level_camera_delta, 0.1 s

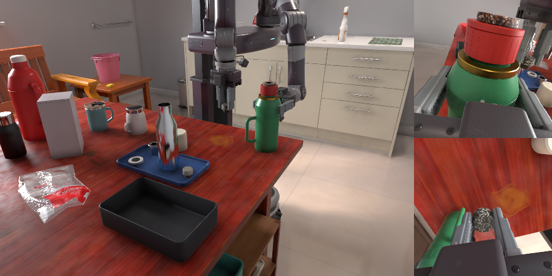R 57 329 1000, 1 100 2, -78 0 63, 30. L 206 346 1018, -65 0 -76, -76 0 65, 90. Base. Camera 1252, -1 41 91, 100 3 0

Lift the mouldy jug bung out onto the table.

R457549495499524500490 L500500500500500500489 B500500500
